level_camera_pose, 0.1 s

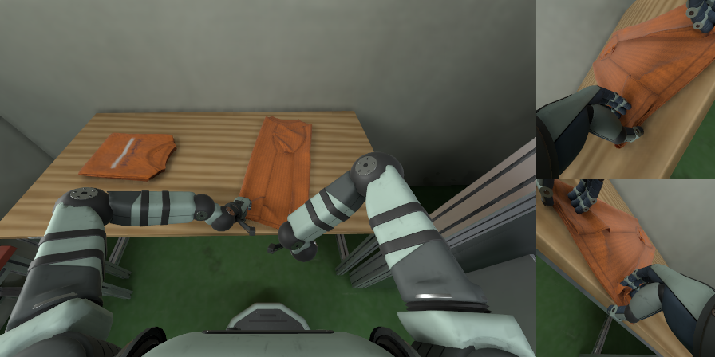R 86 675 299, 1 99 16, 4 -16 99, 36, tips 13 15 104, 18 63 105, 3 63 105, -10 64 102. L -83 673 356, 4 100 8, -27 9 -96, 35, tips 13 -16 104, 17 -63 106, 3 -63 105, -11 -64 102. Base. Head 0 52. Camera 687, 0 79 62, 100 0 0
R521669325501599516504484599036t500500500i500500500m500500500r500500500 L479668339504600508473509404035t500500500i500500500m500500500r500500500 B500500500 E500500

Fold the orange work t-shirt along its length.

R522669325501599515505485599027t500505500i500495500m500495500r500495500 L479669340504600508473509404024t500495500i501507500m501506500r500505500 E501500
